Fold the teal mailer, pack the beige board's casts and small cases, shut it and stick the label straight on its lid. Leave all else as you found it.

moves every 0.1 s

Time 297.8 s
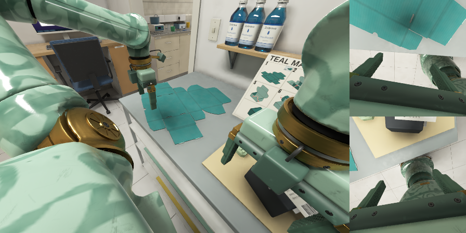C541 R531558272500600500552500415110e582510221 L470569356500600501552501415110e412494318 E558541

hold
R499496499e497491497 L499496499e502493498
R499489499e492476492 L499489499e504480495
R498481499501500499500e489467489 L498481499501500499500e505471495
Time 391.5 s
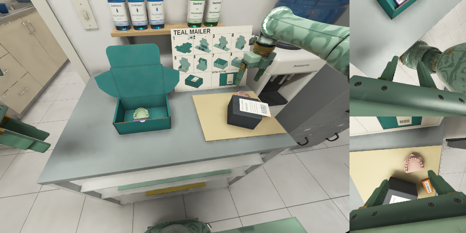C550 R583586377499600500596501527091e595532306 L421567288541591509568475431045e360536225 E492550

R509500505
hold
R499499500500499500500
hold
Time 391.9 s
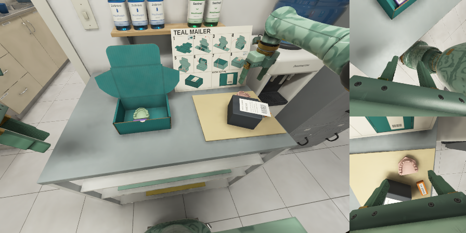C550 R586586378500600500596500527091e594532307 L421567288541591509568475431045e360536226 E492550

hold
hold
hold
R499500500
hold
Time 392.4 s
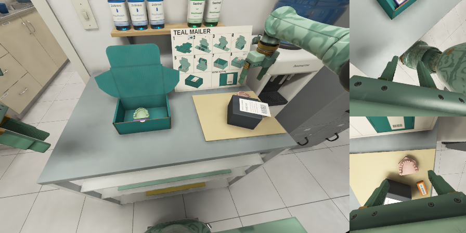C550 R585586378500600500596500528091e594532307 L421567288541591508568475431045e360536226 E492550

hold
R500499499
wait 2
R500518499500501500500e502506498
R500538498500502500500e502513500
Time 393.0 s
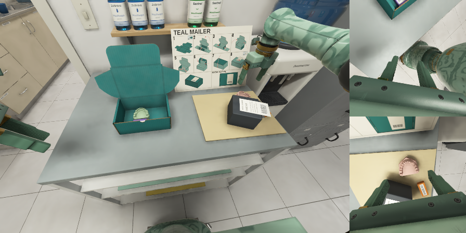C550 R585589378500600500596500527091e594533307 L421567288541591509568475431045e360536226 E492550

R501546499
R500542499
R499532499
R500521499
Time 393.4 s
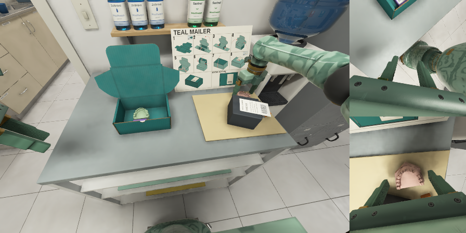C550 R585607378500600499597500526091e593542307 L421567288541591508568475431045e360536225 E492550

R501512500
R500505500
hold
R500500499
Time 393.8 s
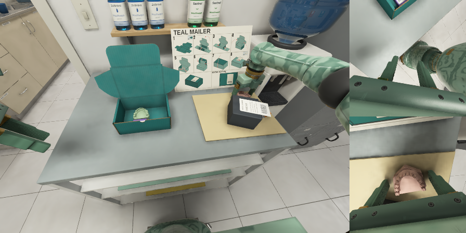C550 R585611378500600500597500526091e593543308 L421567288541591508568475431045e360536226 E492550

hold
R500499500500500500475
R500499500
hold
